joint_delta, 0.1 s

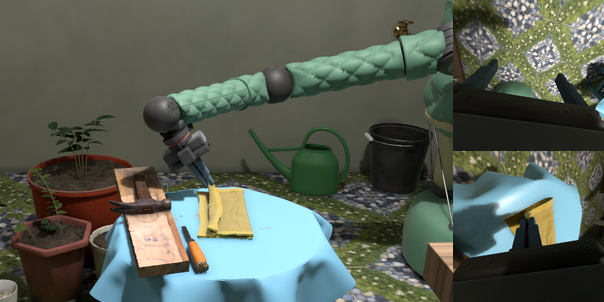R joints -42 69 53 68 102 -110 -29, 361 -981 462, 3 56 -83, 5 83 56, 4. L joints 89 26 -79 98 -89 100 -108, 763 -13 651, 0 0 -100, 0 -100 0, 110. Torso joints 220. Camera 1724 -1057 1016, -94 8 -33, 8 100 3

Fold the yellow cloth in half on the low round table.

R500500500500500500500518
